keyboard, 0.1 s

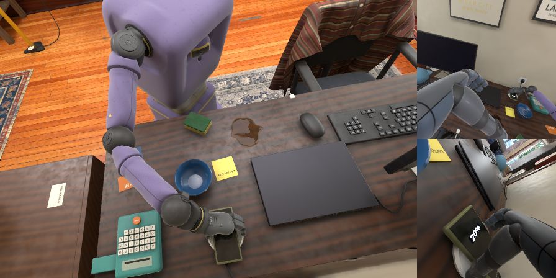R -11 684 73, 10 93 -35, 99 -5 15, 83, tips 17 -11 104, 26 92 107, 7 92 107. L 167 260 644, -60 64 -49, -67 -6 74, 83, tips 17 11 104, 26 -92 107, 7 -92 107. Camera 713, -8 87 50, 100 9 0

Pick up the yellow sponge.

-
